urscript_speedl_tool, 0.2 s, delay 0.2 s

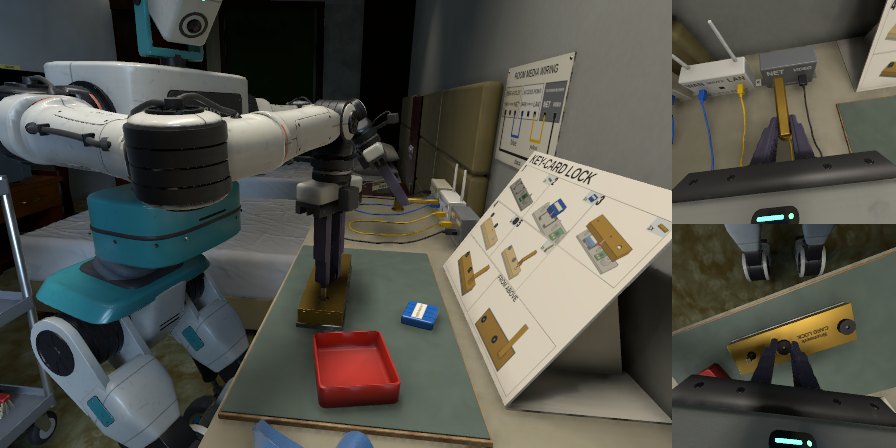R -3 287 627, 0 100 0, 55 0 84, 25. L 186 240 1005, 57 82 -5, -9 0 -100, 21. Base. Camera 344, 1 30 95, 100 -4 0

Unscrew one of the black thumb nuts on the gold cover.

speedl(in_tool([0.000, 0.000, 0.000, 0.02, 0.00, -1.99]), a=5) # right
rq_move(222) # right
speedl(in_tool([0.000, 0.000, 0.000, 0.00, 0.00, 0.00]), a=5) # left
rq_move(232) # left
set_base([0.000, 0.000, 0.00])
